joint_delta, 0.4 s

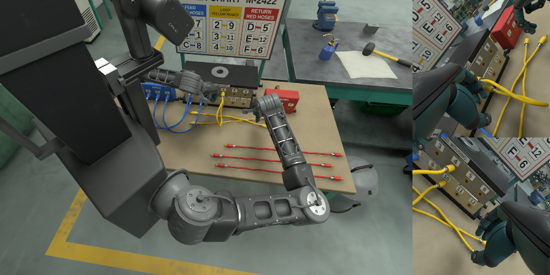R joints 64 41 -66 103 55 -64 17, 592 -104 943, 10 -6 -99, 78 63 4, 28, tips 15 25 124, 24 69 125, 7 69 125, -10 40 66. L joints 67 41 -71 125 36 -97 69, 494 111 966, 7 11 -99, -100 3 -7, 28, tips 15 -25 124, 24 -68 125, 6 -69 125, -10 -40 66. Torso joints 305. Base. Camera -27 -354 1652, 42 39 -82, 68 -73 0

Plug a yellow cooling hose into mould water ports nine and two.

R498402494311432518564499t500500500i500500500m500500500r500499500 L514397512352491384643500t500500500i500500500m500499500r500500500 B500500500
